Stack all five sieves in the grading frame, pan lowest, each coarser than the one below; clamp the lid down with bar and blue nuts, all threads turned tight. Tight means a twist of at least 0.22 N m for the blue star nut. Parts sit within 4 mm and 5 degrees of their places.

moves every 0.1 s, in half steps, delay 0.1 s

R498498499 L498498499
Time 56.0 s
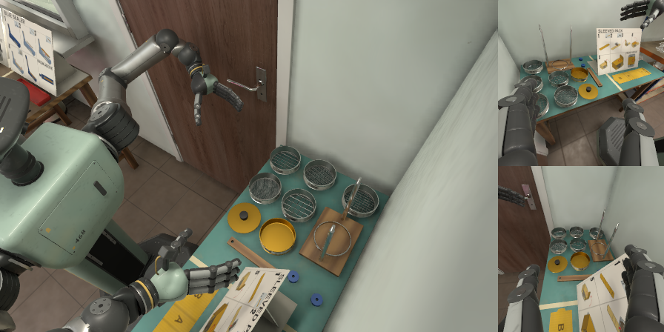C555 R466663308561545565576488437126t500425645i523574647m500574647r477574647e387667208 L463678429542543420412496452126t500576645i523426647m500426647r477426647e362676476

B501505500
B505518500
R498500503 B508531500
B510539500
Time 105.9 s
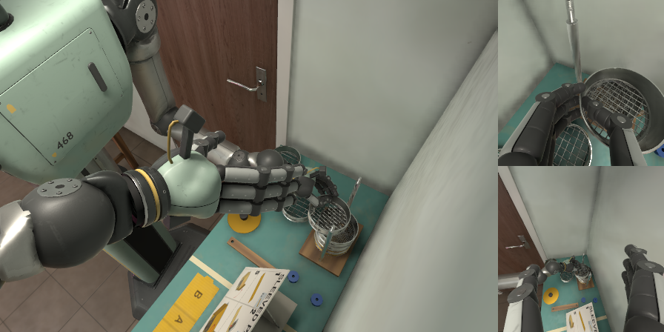C555 R494587313566545560571488430126t500425645i523574647m500574647r477574647e406591220 L547704363576565491480509402000t500508644i523498646m500493647r477496646e426665413

B484495510
B470490518
B460486524
L485490503 B460486524
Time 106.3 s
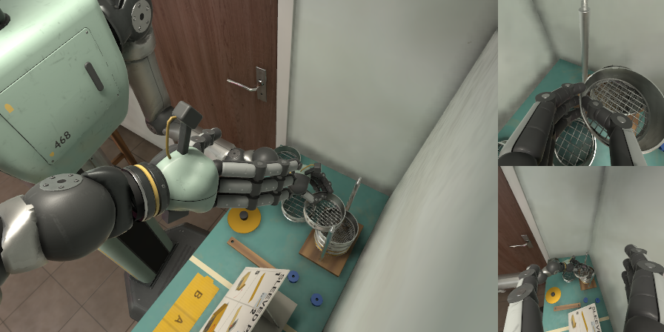C555 R491588317564545562573489433126t500425645i523574647m500574647r477574647e403591222 L541705368576565493483509402000t500508644i523498646m500493647r477496646e417665415

B467489520
B482494511
hold
hold
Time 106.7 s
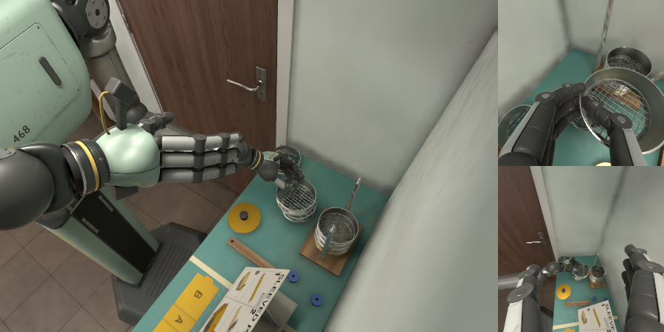C555 R473586325562544565576487437126t500425645i523574647m500574647r477574647e397591224 L522702379577564497488509401000t500508644i523498646m500493647r477496646e400665418

hold
hold
Li500505497m500516492r500509496
hold
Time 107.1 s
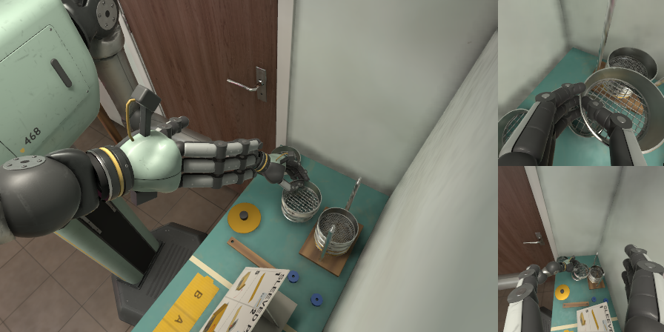C555 R479588324561545565577489437126t500425645i523574647m500574647r477574647e398591224 L527705378576565497488509401000t500508644i523498646m500493647r477496646e401665418

hold
hold
hold
L517500491
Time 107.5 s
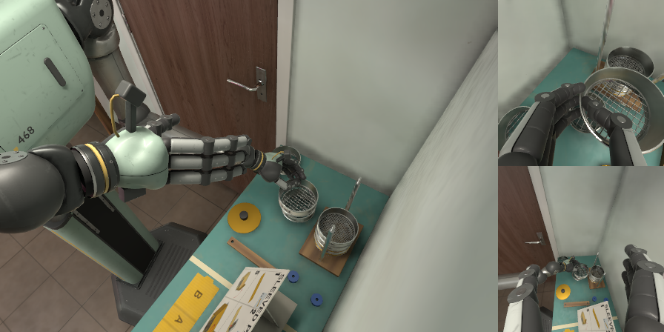C555 R476587324561545565576488437126t500425645i523574647m500574647r477574647e397591224 L525704379576564497488509401000t500508644i523498645m500493647r477496646e400665418

L531498478498500499500
L550496464
L567500455497498498500
L577500449
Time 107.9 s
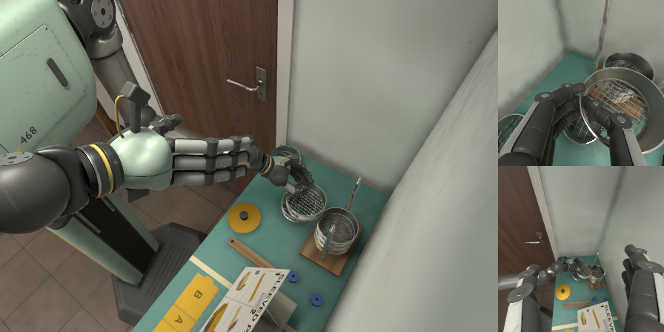C555 R477587324561545565576488437126t500425645i523574647m500574647r477574647e397591224 L532704374577564497488509401000t500508644i523498645m500493647r477496646e407665413

L578500447499498497500e583484450
L568500453499498497500e575482457
L553502463e560482462
L531510478497500498500i500505499
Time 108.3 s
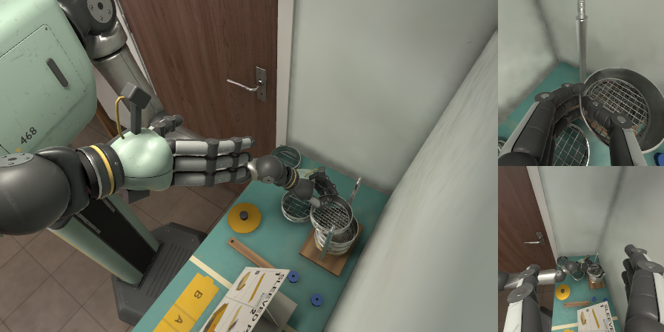C555 R477587324561545565576488437126t500425645i523574647m500574647r477574647e397591224 L549705363578563498490509401000t500508644i523498645m500493647r477496646e423662402

L512516491
L500520500
L499514502500500500500
L498508503502500501500
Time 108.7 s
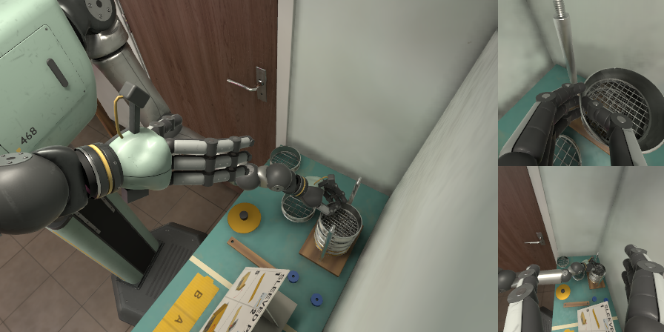C555 R477587324561545565576488437126t500425645i523574647m500574647r477574647e397591224 L553708359578562497491508401000t500508644i523498646m500493647r477496646e428661399

L500502504504500500500
L499502506506500501500
L498502503506500501500t500485492i500503498m500513494r500507497
Lt500495498i500501500m500504498r500502499
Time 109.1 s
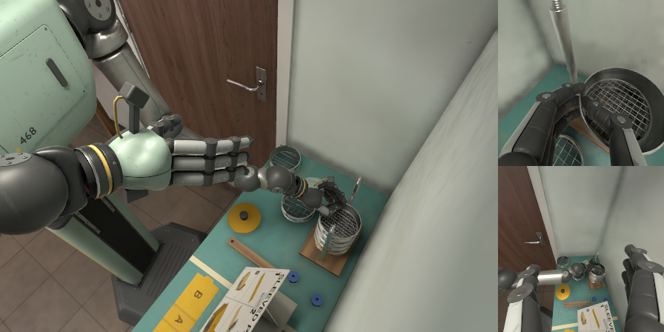C555 R477587324561545565576488437126t500425645i523574647m500574647r477574647e397591224 L553709360578562499491511401000t500508644i523498646m500493647r477496646e429660398

R498498503 L497504501t500501500i500499500m500499500r500499500
hold
Lt500501500i500498500r500499500
Lm500500499
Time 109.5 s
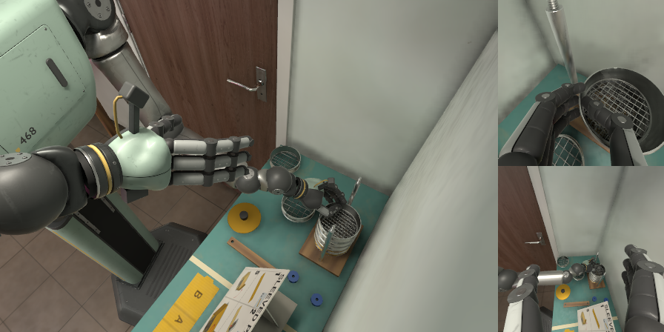C555 R477587324561545565576488437126t500425645i523574647m500574647r477574647e397591224 L553709360578562500491512401002t500510645i523497646m500491647r477494646e429660398

Lt500503500i500496501m500497500r500497500
Lt500508500i500489501m500493500r500492500
Lt500510500i500484501m500491500r500489500
L498502503t500506500i500482501m500495499r500492500
Li500490500
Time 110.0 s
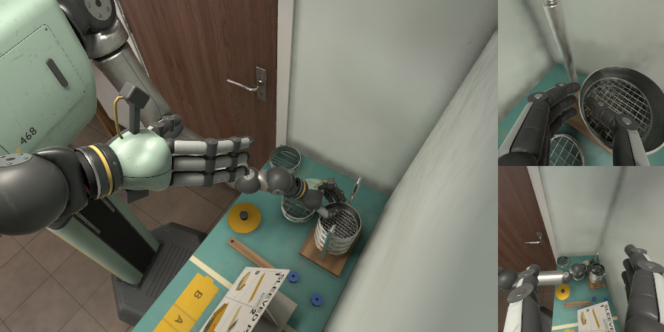C555 R477587324561545565576488437126t500425645i523574647m500574647r477574647e397591224 L553710359578563500491512401015t500517645i523487646m500484647r477486646e429660398

Li500498500r500499501
Li500503500
hold
hold
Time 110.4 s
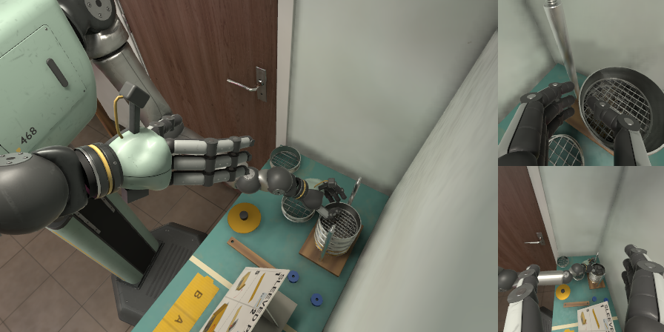C555 R477587324561545565576488437126t500425645i523574647m500574647r477574647e397591224 L553710359578563500491512401017t500518645i523482646m500483646r477484647e429660398

hold
L499474502
L492452507
L465454526500498500500
L434468548499496502500e446520543
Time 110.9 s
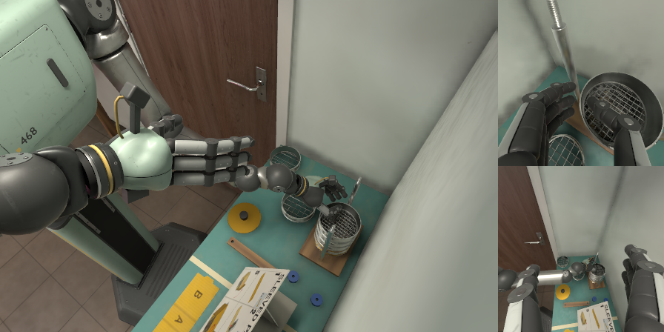C555 R477587324561545565576488437126t500425645i523574647m500574647r477574647e397591224 L553705360578563500491512401017t500518645i523483646m500483646r477484647e428660399

L417482562499496502500
L415494569499496502500
L424508579501494503500
L438516587501494503500e437504556
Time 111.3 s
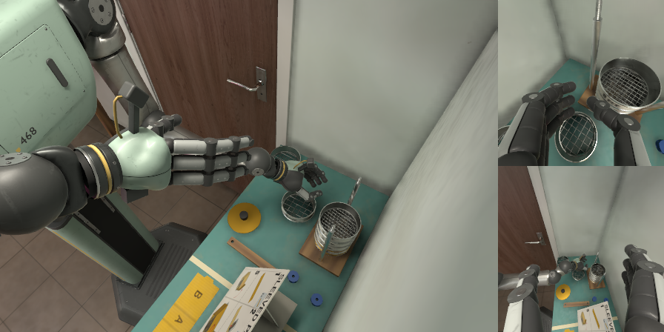C555 R477587324561545565576488437126t500425645i523574647m500574647r477574647e397591224 L537701372577564502493511401017t500518645i523483646m500483646r477484647e413665409

L454526594499494502500e445500561
L468536599499496502500
L476540601499496502500
L479542603499496502500
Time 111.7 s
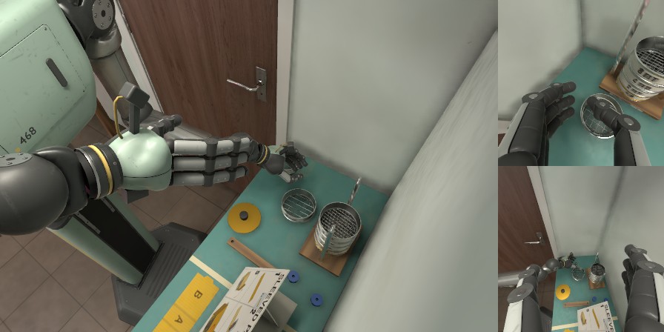C555 R477587324561545565576488437126t500425645i523574647m500574647r477574647e397591224 L526706391576565505496511401017t500518645i523483646m500483646r477484647e400665421

L480542601498496503500
L482542598498496503500e478490543
L480542601501494503500e482488545
L480540597501496503500
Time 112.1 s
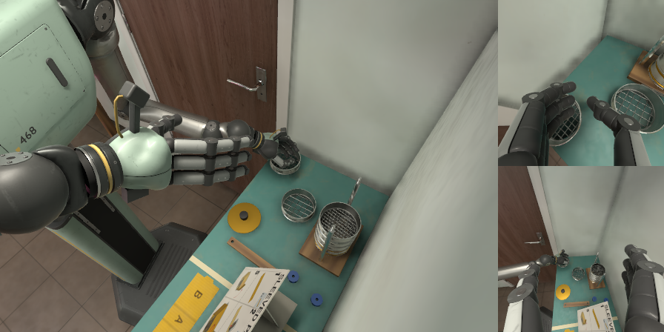C555 R477587324561545565576488437126t500425645i523574647m500574647r477574647e397591224 L523716413574567507500510401017t500518645i523483646m500483646r477484647e393663431

L481540599499496502500
L482538593499496502500
L484530574499496502500
L488520550
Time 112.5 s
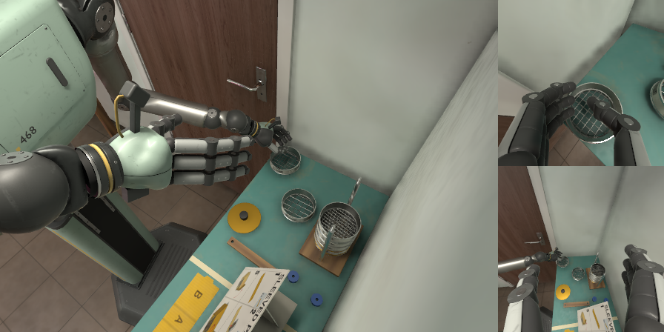C555 R477587324561545565576488437126t500425645i523574647m500574647r477574647e397591224 L519725434573568509503510401017t500518645i523483646m500483646r477484647e390660439

L495508525
hold
hold
L498498499
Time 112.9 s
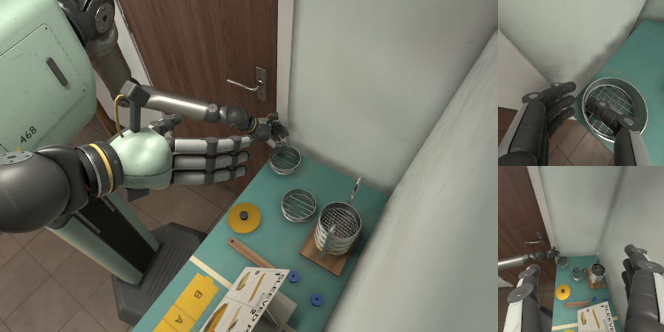C555 R477587324561545565576488437126t500425645i523574647m500574647r477574647e397591224 L518728441572569509503510401017t500518645i523483646m500483646r477484647e390660441

hold
hold
hold
L497498498
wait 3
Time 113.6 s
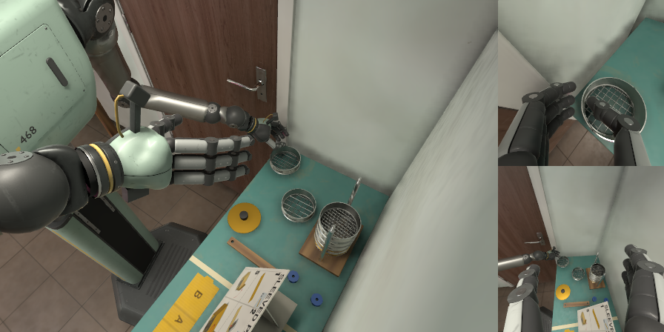C555 R477587324561545565576488437126t500425645i523574647m500574647r477574647e397591224 L518728440572569510503510401017t500518645i523483646m500483646r477484647e389660441

L499518502
L499536502499500497500e514502496
L498540499e516504495
L498536499t500499500i500501500m500501500r500502499e515504494
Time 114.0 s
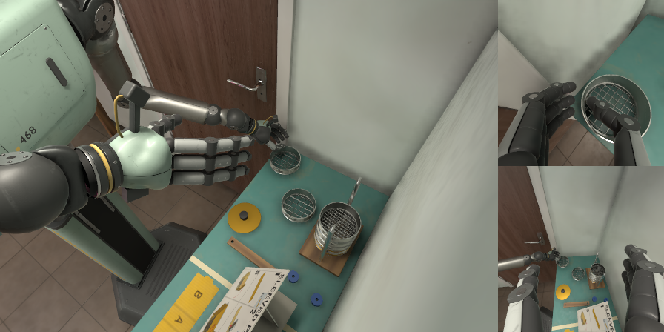C555 R477587324561545565576488437126t500425645i523574647m500574647r477574647e397591224 L518732440573568509503510401017t500518645i523483646m500483646r477484647e391660440

L498530499t500496500i500504500m500504500r500506499
L497522501r500505500
L497512501t500496500i500504500m500504500r500504500
Lt500496500i500504500m500504500r500504500
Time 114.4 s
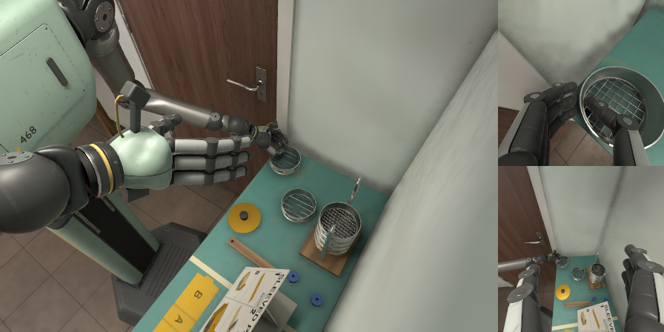C555 R477587324561545565576488437126t500425645i523574647m500574647r477574647e397591224 L518739440573568509504510401012t500516645i523486646m500486646r477488646e393661439

Lt500496500i500504500m500504500r500505500
Lt500496500i500504500m500504500
Lt500496500i500504500m500504500r500505500
Lt500496500i500504500m500504500
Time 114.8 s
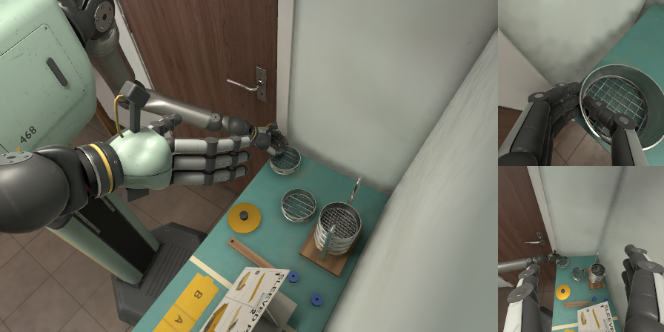C555 R477587324561545565576488437126t500425645i523574647m500574647r477574647e397591224 L518739440573568509504510401004t500512645i523490646m500490646r477492647e393661439

L500494500t500500501i500505500m500504500
L500484500t500493497i500503499m500503499r500503499
L499460502t500485492i500506496m500507496r500506496
L498438499t500478487i500508495m500510495r500510495
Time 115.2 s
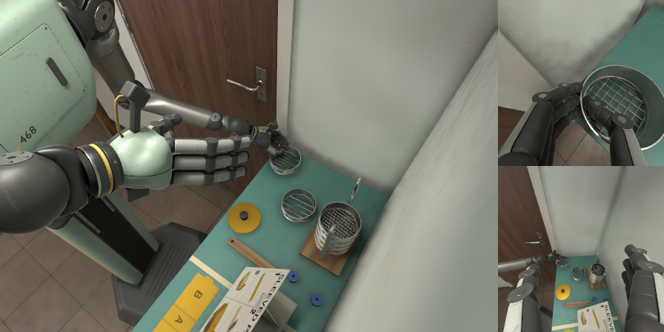C555 R477587324561545565576488437126t500425645i523574647m500574647r477574647e397591224 L518738440573568509504510401001t500511646i523494647m500492647r477495647e393661439

L502422480
L506420457498502499500m500510496r500512495e488498500
L510432432499504497500t500480489i500507498e500502491
L512448413501506498500m500511495e508508477
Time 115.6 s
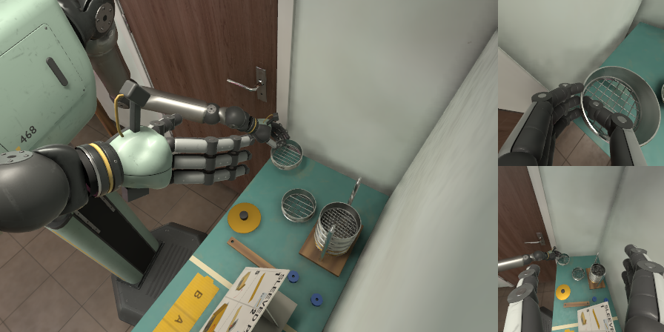C555 R477587324561545565576488437126t500425645i523574647m500574647r477574647e397591224 L518723436573568509503509400000t500508644i523495645m500492646r477495646e389660440

L513456404500508500500e515512469
L513456404500508500500e519512470
L510456405500508500500e522512469
L511454403498508499500e528510466
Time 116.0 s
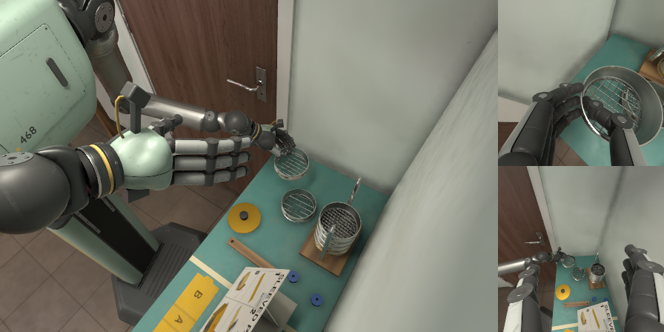C555 R477587324561545565576488437126t500425645i523574647m500574647r477574647e397591224 L521713416573568505498510401000t500508644i523495646m500493646r477496646e391662434

L511454403498506499500e534510464
L512456406500506500500
L512456406500508500500
L511458410498506499500
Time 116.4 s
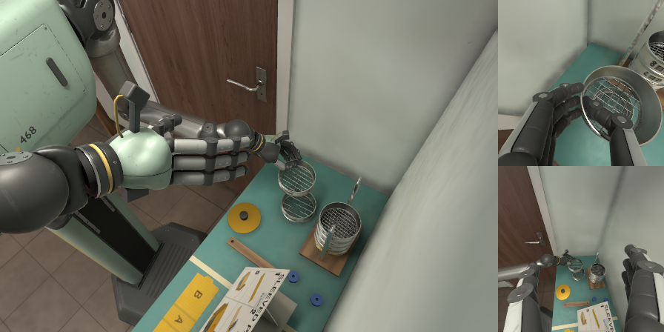C555 R477587324561545565576488437126t500425645i523574647m500574647r477574647e397591224 L524703395574568501493510401000t500508644i523495646m500493646r477496646e398664427

L509466431498504499500
L505476455500504500500
L501486478
hold
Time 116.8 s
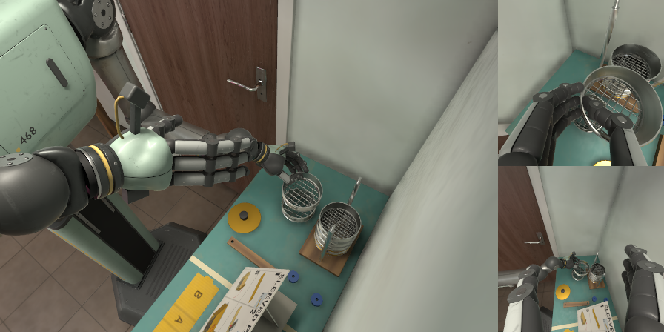C555 R477587324561545565576488437126t500425645i523574647m500574647r477574647e397591224 L526696379574567498489510401000t500508644i523495646m500493646r477496646e405665420

hold
hold
hold
hold
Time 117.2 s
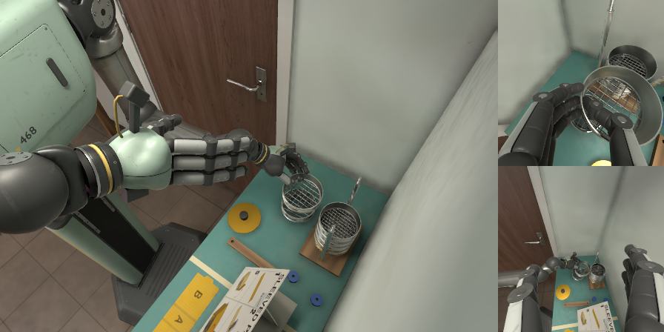C555 R477587324561545565576488437126t500425645i523574647m500574647r477574647e397591224 L526696378574567498488510401000t500508644i523495646m500493646r477496646e405665419

L515498490497502501500
L532498479494502499500e530500483
L551500467492504498500
L566500456491504500500
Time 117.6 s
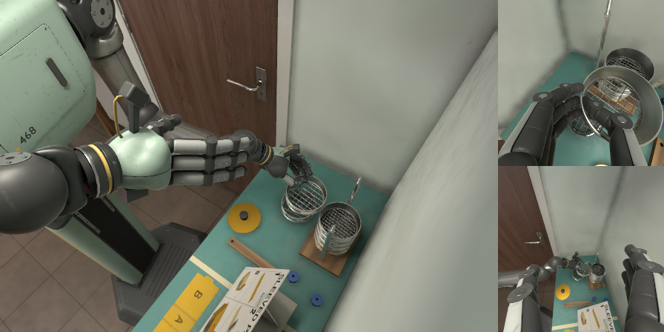C555 R477587324561545565576488437126t500425645i523574647m500574647r477574647e397591224 L529696376574567496488508401000t500508644i523495646m500493646r477496646e408665418

L574498450489504499500
L572498449488506498500
L564500456489506499500
L552502465491504500500
